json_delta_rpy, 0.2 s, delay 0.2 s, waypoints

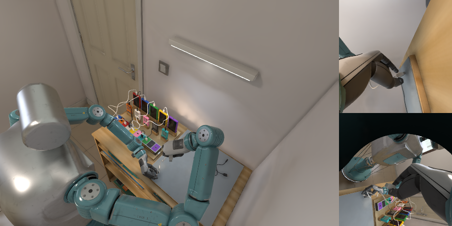R 361 -331 1215, 23 18 -96, -64 77 0, 2, tips 16 35 125, 16 59 126, 7 45 63. L 399 -235 840, 37 -75 -55, 80 56 -21, 10, tips 15 -29 124, 15 -65 126, 6 -44 70. Base. Camera 26 -521 1843, 58 39 -71, 63 -77 9

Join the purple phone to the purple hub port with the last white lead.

{"right": {"position": {"x": -0.1, "y": 1.2, "z": -0.3}, "rotation": {"roll": 0.1, "pitch": -0.1, "yaw": -0.1}, "grip": 0.00, "thumb": {"thumb_x": 1.8, "thumb_y": 25.0, "thumb_z": -10.0}, "index": {"index_x": 5.0, "index_y": -26.7, "index_z": -12.0}, "middle": {"middle_x": 0.0, "middle_y": -0.9, "middle_z": 0.8}}, "left": {"position": {"x": -1.0, "y": 4.4, "z": 2.0}, "grip": 0.08, "thumb": {"thumb_x": 0.1, "thumb_y": -2.6, "thumb_z": 0.0}, "index": {"index_x": 0.4, "index_y": 2.8, "index_z": 0.0}, "middle": {"middle_x": 0.1, "middle_y": 0.3, "middle_z": 3.9}}, "base": {"forward": 0.0, "left": 0.1, "turn_left": 0.0}}
